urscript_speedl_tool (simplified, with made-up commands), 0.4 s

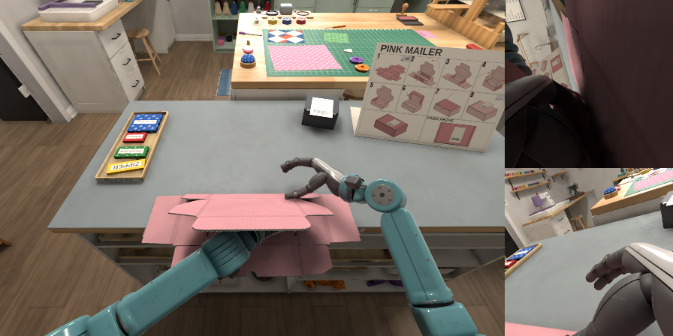R 93 460 368, -89 46 0, -1 0 100, 80, tips 19 -1 124, 21 94 125, 4 94 125. L 50 519 323, -4 57 82, -99 6 -9, 94, tips 10 8 124, 18 -101 125, 4 -101 125. Base. Head 0 48. Camera 1331, 0 74 67, 100 0 0

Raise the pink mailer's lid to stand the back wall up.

right: speedl(in_tool([0.027, 0.075, -0.025, 0.00, 0.17, 0.01]), a=5)
right: rq_move(35)
right: set_thumb([-0.010, 0.000, 0.001])
right: set_index([0.000, 0.000, 0.000])
right: set_middle([0.000, 0.000, 0.000])
left: speedl(in_tool([0.000, 0.000, 0.000, 0.00, 0.00, 0.00]), a=5)
left: rq_move(9)
left: set_thumb([0.000, -0.003, 0.000])
left: set_index([0.000, 0.000, 0.000])
left: set_middle([0.000, 0.000, 0.000])
set_base([0.000, 0.000, 0.000])
set_head([0.00, 0.00])
